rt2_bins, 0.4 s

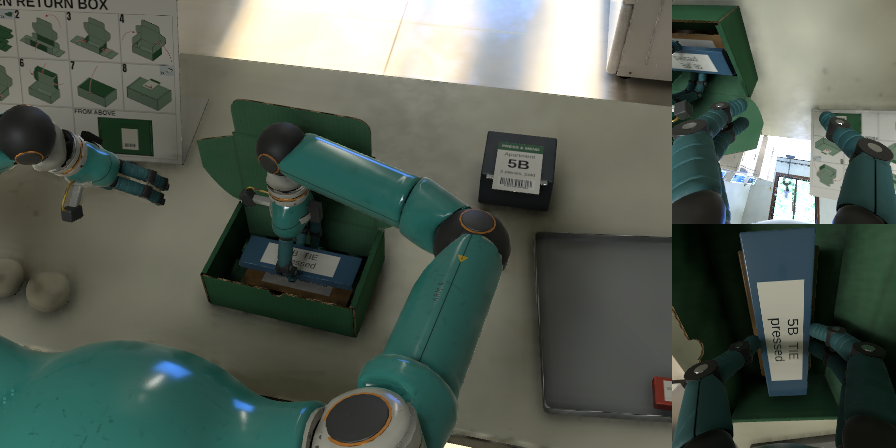R 517 -12 61, 0 -1 -100, 100 -6 0, 52, tips 0 -34 145, 12 34 147, -12 35 147. L 492 231 196, 48 -17 -86, 12 98 -13, 80, tips 0 49 146, 12 -48 147, -12 -48 147. Base. Camera -245 -333 1061, 63 21 -75, 25 -97 -6

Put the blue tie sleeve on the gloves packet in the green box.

0 128 128 112 128 128 128 180 128 128 128 128 128 128 128 128 128 128 128 128 128 128 128 93 128 128 128 128 128 128 128 128 128 128 128 128
